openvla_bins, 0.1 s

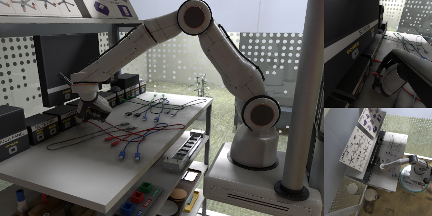R -329 62 1137, -44 76 48, 45 -27 85, 0, tips 25 51 154, 27 78 156, 10 64 89, -14 61 79, -31 59 72. Base. Camera 415, -1 -95 -30

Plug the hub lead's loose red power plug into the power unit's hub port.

127 129 130 126 127 126 0 128 128 128 128 128 128 128 128 128 128 128 128 128 128 128 128 128 128
